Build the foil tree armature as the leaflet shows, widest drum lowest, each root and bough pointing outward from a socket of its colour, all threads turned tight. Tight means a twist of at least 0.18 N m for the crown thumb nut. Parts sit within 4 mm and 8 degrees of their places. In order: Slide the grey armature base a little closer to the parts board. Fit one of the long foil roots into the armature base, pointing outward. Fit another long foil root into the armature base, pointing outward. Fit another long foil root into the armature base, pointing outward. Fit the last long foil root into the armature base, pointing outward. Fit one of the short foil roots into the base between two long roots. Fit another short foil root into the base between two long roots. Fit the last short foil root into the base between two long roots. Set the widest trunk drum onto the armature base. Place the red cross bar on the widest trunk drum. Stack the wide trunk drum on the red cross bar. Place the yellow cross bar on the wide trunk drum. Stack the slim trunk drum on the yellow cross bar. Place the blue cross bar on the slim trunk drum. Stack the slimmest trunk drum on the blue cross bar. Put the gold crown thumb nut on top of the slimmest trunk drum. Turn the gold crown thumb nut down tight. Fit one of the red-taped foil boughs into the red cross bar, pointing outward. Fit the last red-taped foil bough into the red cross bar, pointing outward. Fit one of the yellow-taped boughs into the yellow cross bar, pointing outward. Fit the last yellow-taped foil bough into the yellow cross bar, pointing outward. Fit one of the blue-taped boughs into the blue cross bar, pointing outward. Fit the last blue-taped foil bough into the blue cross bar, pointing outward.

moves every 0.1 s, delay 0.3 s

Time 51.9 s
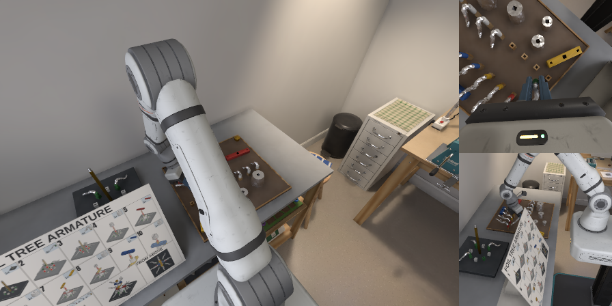C546 R462681375539592491489495401013e470550338

R436500483500469503500
R437501483500468502500
R437501482500468502500
R438500482501469502500
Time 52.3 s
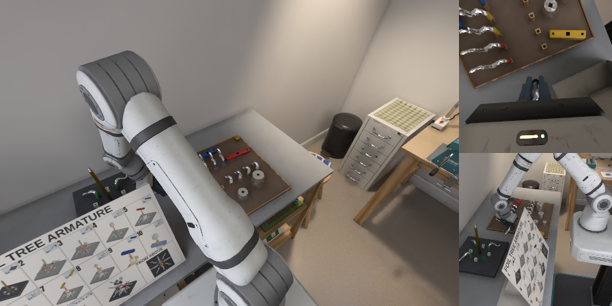C546 R436680368537592508532495405013e457552327

R439501482501469502500
R441501482501468502500
R443502483501468502500
R449503486501469502500
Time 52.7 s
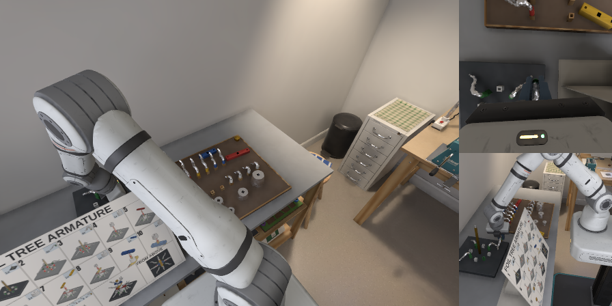C546 R414680361530593521566496425013e447555317

R459503490501472502500
R471504494501475501500
R484504501501482501500
R494506505500490501500
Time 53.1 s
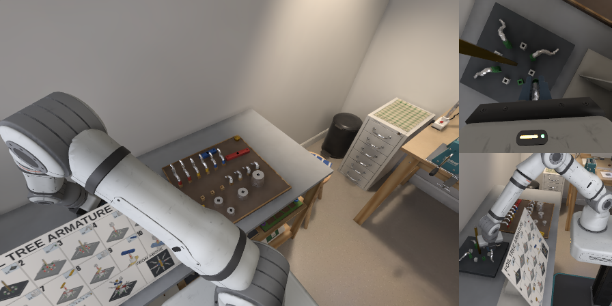C546 R390681354516593533592498460013e439559310

R500504506500496501500
hold
hold
hold
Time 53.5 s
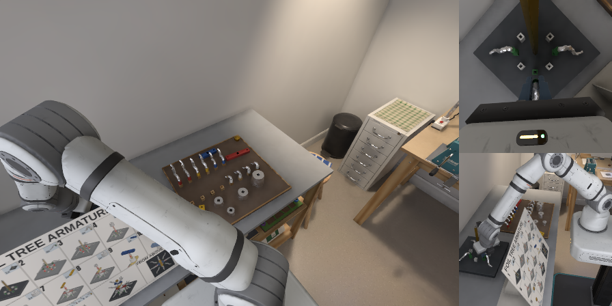C546 R379683353504593537600500491013e437561309

R500500500
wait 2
R500501504
R501502509
R501503510
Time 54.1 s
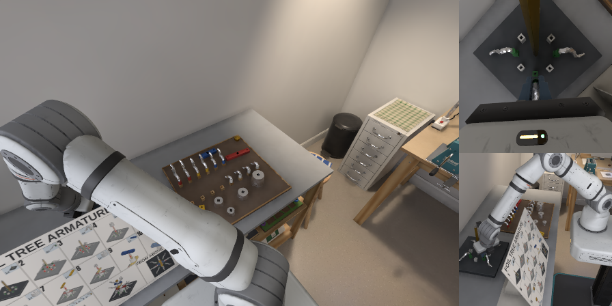C546 R380684354503593538600500492013e437561309

R501503508
R500503505
R500503504
R500503502
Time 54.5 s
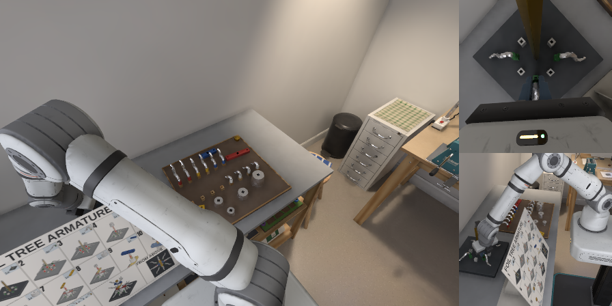C546 R380685356503593538600500492013e437562310

R500503500
R500503499
R500504500
R500504500500501500500
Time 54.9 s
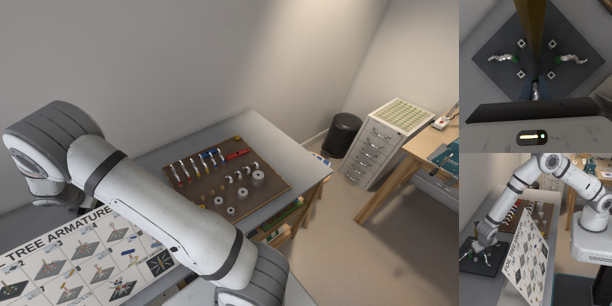C546 R380686358503593538600500492013e437563312

R500504500
hold
R500501500
hold
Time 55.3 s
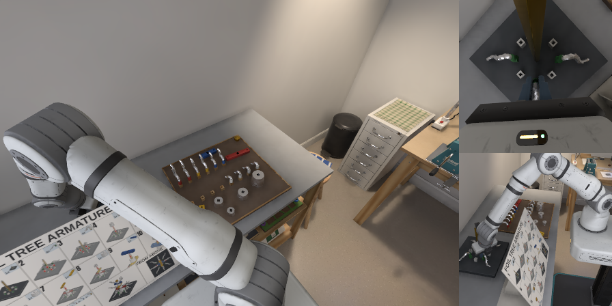C546 R380687358503593538600500491013e436564312

hold
R500502500
R500504500
R500505500
R500504500500500500512
hold
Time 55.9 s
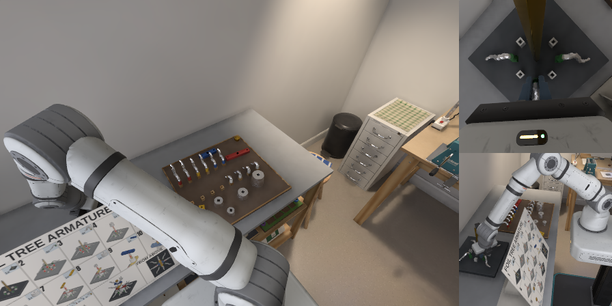C546 R380688358503593538600500491013e435565312

hold
hold
R500498499
R500492498
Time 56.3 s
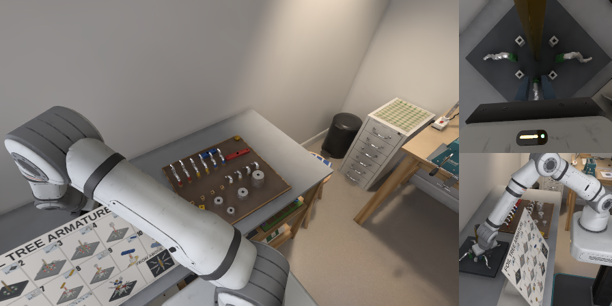C546 R380690358503593538600500491024e435566312

R500485496
R502481495500503501500
R505481496500508501500
R515482500501515501500
R527484503501521501500
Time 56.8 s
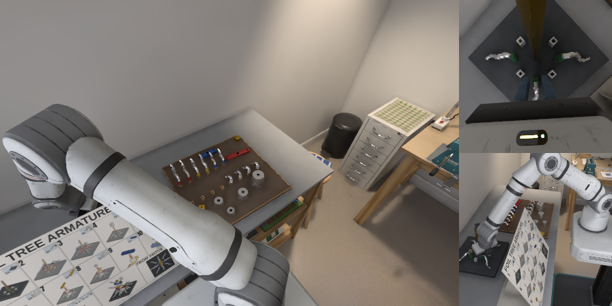C546 R380687357503593538600500491025e436564311

R543487506501526501500
R555491510500529501500
R562495513499529500500
R564498516499529499500
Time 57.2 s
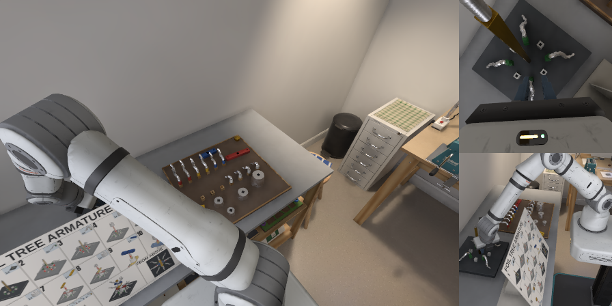C546 R384681356507592538597502477025e440558310

R563500517499529498500
R562501519499529498503
R562501520498529498500
R563501520498529498500
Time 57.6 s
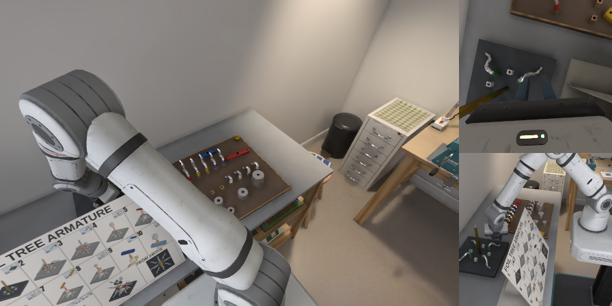C546 R409678362521593531578503438025e449552315

R562501519499528498500
R561502519499528498500
R561502519499528498500
R561502520500528498500
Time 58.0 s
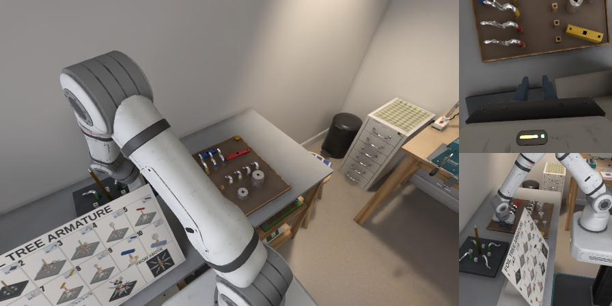C546 R434678370533593517547500412028e458549324

R561501519500528498500
R561501519500528498500
R561502519500529498500
R560503519500529498500
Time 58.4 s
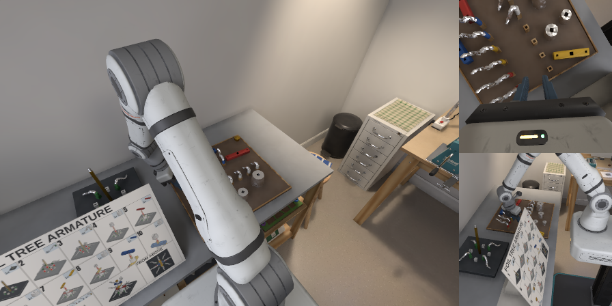C546 R459679378539592502510498400028e469549335

R557504517500529498500
R553504516500529498500
R542505513500528498500
R530507509500524499500
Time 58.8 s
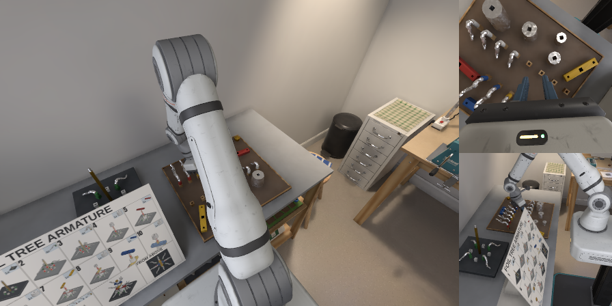C546 R483680386538591486469498405028e483550345

R515509504500516499500
R506511502501509499500
R501508500500504499500
hold
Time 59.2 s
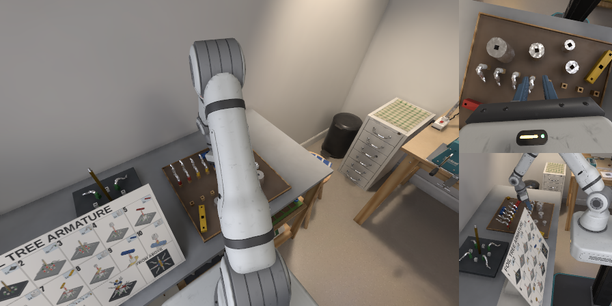C546 R501682391531591472436498423028e495554353

hold
hold
hold
hold
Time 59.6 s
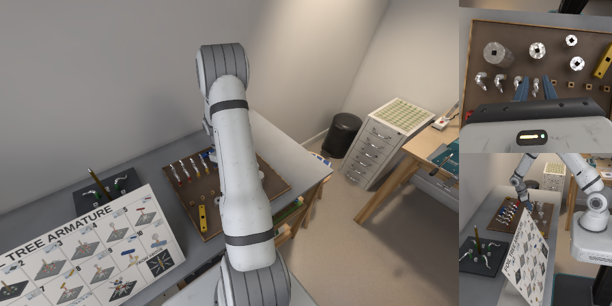C546 R503685392530590469429499429028e496557356

R499504500
R499509500
R500513500
R500514500
R500513499
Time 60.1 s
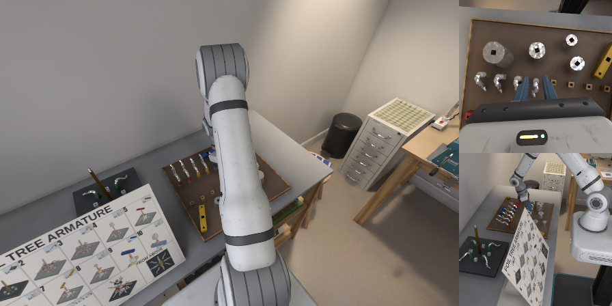C546 R502686392530590469430499429028e496557356

R500511500
R500507500
R500504500
hold
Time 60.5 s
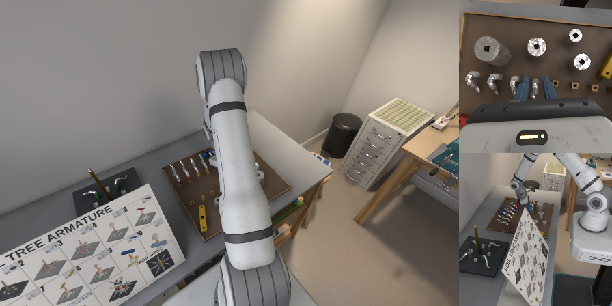C546 R502692392530590469430499429028e495561359

hold
R500499500501500500483
hold
hold
hold
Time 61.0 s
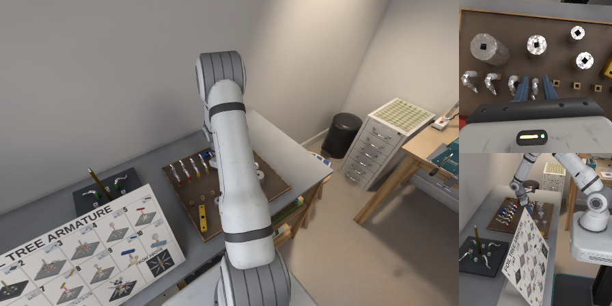C546 R502693392530590469430499429028e495562360

hold
hold
hold
hold
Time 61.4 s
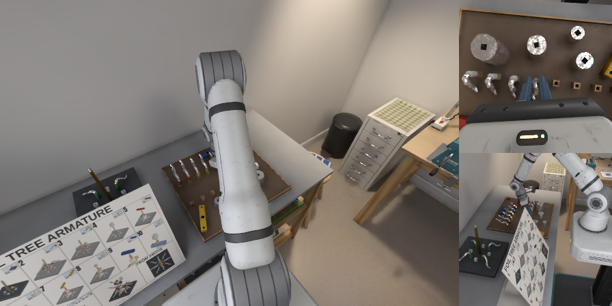C546 R502693392530591470430499429013e495562360

R501497500
R500494500
R500490500
R500488500
R500484500
R498481500
